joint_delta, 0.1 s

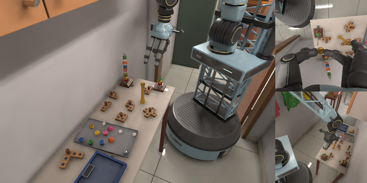R joints -5 0 -18 134 0 44 -38, 465 -89 923, 5 0 -100, 90 43 4, 15, tips 0 -21 158, 30 100 173, 0 17 160, -30 100 173. Torso joints 348. Base. Camera 1022 551 1357, -42 -65 -63, -84 55 -1

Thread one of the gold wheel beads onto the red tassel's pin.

R503495497507494502500485t500502499i500500500m500495498r500500500 B500500500
